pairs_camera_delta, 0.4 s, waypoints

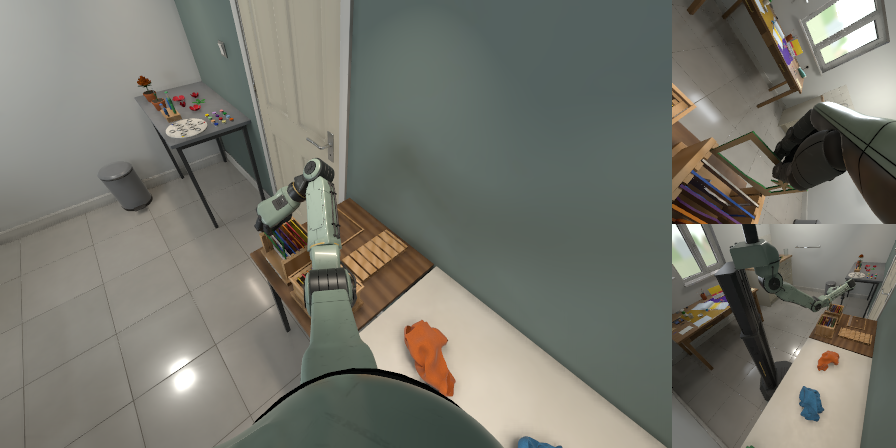R -214 15 884, -35 41 84, -78 38 -51, 0, tips 19 46 149, 30 63 150, 8 65 150, -14 52 67. Base. Head 17 47. Camera 889, 0 -68 -74

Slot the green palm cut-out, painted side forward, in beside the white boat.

position x=+3 y=+7 z=+2 rotation rx=+1.0 ry=-0.4 rz=+1.0 thumb thumb_x=+3 thumb_y=+13 thumb_z=-4 index index_x=-2 index_y=-7 index_z=-3 middle middle_x=+0 middle_y=-5 middle_z=-2 ring ring_x=+0 ring_y=+0 ring_z=+0 | base forward=+0 left=+0 turn_left=+0.0
